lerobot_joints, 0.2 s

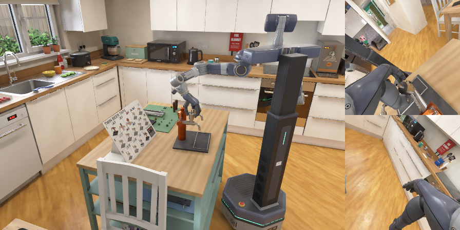R joints 95 24 -43 122 46 -105 -24, 330 -404 256, 0 0 -100, 100 0 0, 96, tips 15 -12 123, 21 106 124, 4 106 125, -13 107 122, -28 104 102. L joints 44 83 92 76 -120 -95 104, 53 586 246, 0 0 -100, 72 69 0, 41, tips 15 -19 124, 24 -75 126, 7 -75 126, -10 -40 66, -22 -39 60. Torso joints 688. Base. Camera -1194 1183 877, 85 -32 -42, -35 -94 0
{"right_j1.pos": 94.6, "right_j2.pos": 24.1, "right_j3.pos": -42.9, "right_j4.pos": 122.4, "right_j5.pos": 45.9, "right_j6.pos": -105.4, "right_j7.pos": -23.8, "right_grip.pos": 100, "right_thumb_x.pos": 15.0, "right_thumb_y.pos": -12.0, "right_thumb_z.pos": 123.1, "right_index_x.pos": 21.1, "right_index_y.pos": 105.6, "right_index_z.pos": 124.2, "right_middle_x.pos": 4.0, "right_middle_y.pos": 106.3, "right_middle_z.pos": 125.3, "right_ring_x.pos": -12.5, "right_ring_y.pos": 106.7, "right_ring_z.pos": 121.6, "right_little_x.pos": -28.1, "right_little_y.pos": 104.4, "right_little_z.pos": 102.2, "left_j1.pos": 43.8, "left_j2.pos": 83.2, "left_j3.pos": 92.4, "left_j4.pos": 75.7, "left_j5.pos": -119.7, "left_j6.pos": -95.0, "left_j7.pos": 103.7, "left_grip.pos": 43, "left_thumb_x.pos": 15.5, "left_thumb_y.pos": -18.6, "left_thumb_z.pos": 124.4, "left_index_x.pos": 24.2, "left_index_y.pos": -74.9, "left_index_z.pos": 125.8, "left_middle_x.pos": 6.5, "left_middle_y.pos": -74.7, "left_middle_z.pos": 125.6, "left_ring_x.pos": -9.6, "left_ring_y.pos": -40.0, "left_ring_z.pos": 65.9, "left_little_x.pos": -21.5, "left_little_y.pos": -38.8, "left_little_z.pos": 59.9, "t1.pos": 687.6, "forward.pos": 0.0, "left.pos": 0.0, "turn_left.pos": 0.0}

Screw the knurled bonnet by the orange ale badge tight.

{"right_j1.pos": 94.7, "right_j2.pos": 23.7, "right_j3.pos": -43.1, "right_j4.pos": 122.4, "right_j5.pos": 45.6, "right_j6.pos": -105.2, "right_j7.pos": -24.2, "right_grip.pos": 100, "right_thumb_x.pos": 14.9, "right_thumb_y.pos": -12.0, "right_thumb_z.pos": 123.1, "right_index_x.pos": 21.1, "right_index_y.pos": 105.6, "right_index_z.pos": 124.3, "right_middle_x.pos": 3.9, "right_middle_y.pos": 106.3, "right_middle_z.pos": 125.3, "right_ring_x.pos": -12.6, "right_ring_y.pos": 106.7, "right_ring_z.pos": 121.6, "right_little_x.pos": -28.2, "right_little_y.pos": 104.3, "right_little_z.pos": 102.2, "left_j1.pos": 52.6, "left_j2.pos": 85.2, "left_j3.pos": 94.7, "left_j4.pos": 67.5, "left_j5.pos": -117.5, "left_j6.pos": -105.5, "left_j7.pos": 123.9, "left_grip.pos": 43, "left_thumb_x.pos": 15.3, "left_thumb_y.pos": -17.9, "left_thumb_z.pos": 124.4, "left_index_x.pos": 23.9, "left_index_y.pos": -75.6, "left_index_z.pos": 125.7, "left_middle_x.pos": 6.6, "left_middle_y.pos": -74.7, "left_middle_z.pos": 125.6, "left_ring_x.pos": -9.6, "left_ring_y.pos": -39.9, "left_ring_z.pos": 65.9, "left_little_x.pos": -21.4, "left_little_y.pos": -38.8, "left_little_z.pos": 60.0, "t1.pos": 689.4, "forward.pos": 0.1, "left.pos": -0.2, "turn_left.pos": 0.0}
